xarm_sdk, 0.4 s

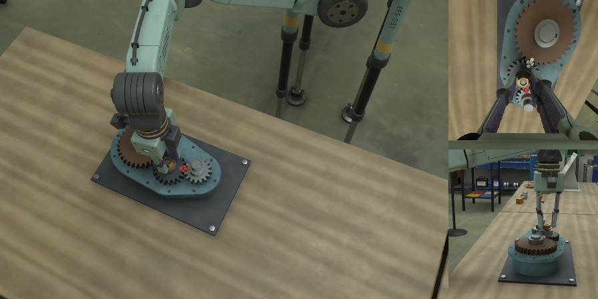R 723 -221 119, 0 0 -100, -100 -9 0, 27. Camera 1023 90 939, -40 -22 -89, -39 92 -6
arm.set_servo_cartesian([722.9, -221.4, 119.0, -179.9, -0.1, -84.9])
arm.set_gripper_position(189)

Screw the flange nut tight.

arm.set_servo_cartesian([723.4, -220.6, 119.1, -180.0, -0.1, -29.3])
